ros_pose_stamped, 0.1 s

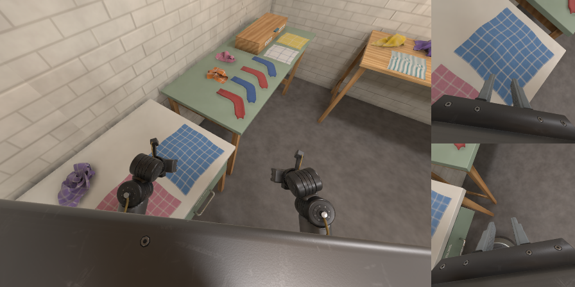R 407 -233 961, 50 0 -87, 0 -100 0, 34. L 406 237 961, 50 0 -87, 0 -100 0, 34. Base. Head 6 57. Camera 120 7 1598, 54 5 -84, 10 -99 0
right_pose: {position: {x: 0.4067, y: -0.2329, z: 0.9608}, orientation: {x: 0.966, y: 0.000, z: 0.258, w: 0.001}}
right_gripper: {position: 0.0345}
left_pose: {position: {x: 0.4062, y: 0.2373, z: 0.9611}, orientation: {x: 0.966, y: -0.001, z: 0.258, w: 0.001}}
left_gripper: {position: 0.0343}
base: {forward: 0.0000, left: 0.0000, turn_left: 0.000}
head: {pan: 0.100, tilt: 0.999}

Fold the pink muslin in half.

right_pose: {position: {x: 0.4066, y: -0.2324, z: 0.9608}, orientation: {x: 0.966, y: 0.000, z: 0.258, w: 0.002}}
left_pose: {position: {x: 0.4056, y: 0.2377, z: 0.9611}, orientation: {x: 0.966, y: -0.001, z: 0.258, w: 0.002}}
base: {forward: 0.0000, left: 0.0000, turn_left: 0.095}
head: {pan: 0.101, tilt: 0.999}
